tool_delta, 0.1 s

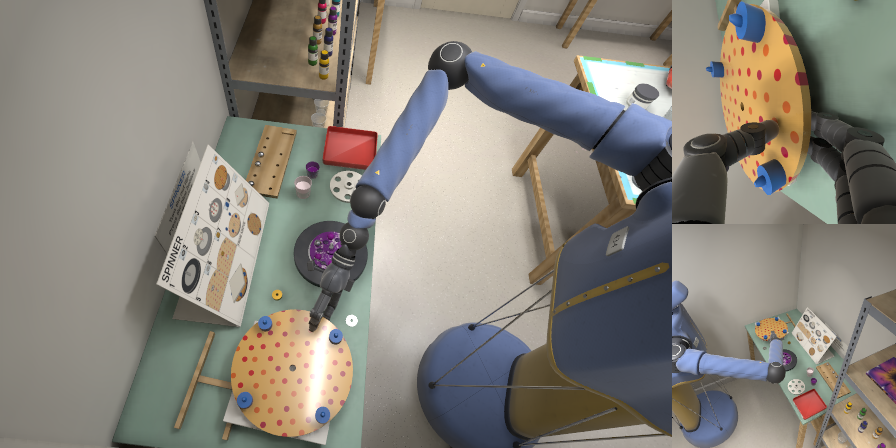R 10 1061 328, -35 64 -69, 28 77 57, 18, tips 0 -17 173, 15 24 178, -15 24 178. Base. Camera 1114, 5 85 52, 100 -6 0

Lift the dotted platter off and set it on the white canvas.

R499505504495500500510t500493503i500501499m500501499 B500500499
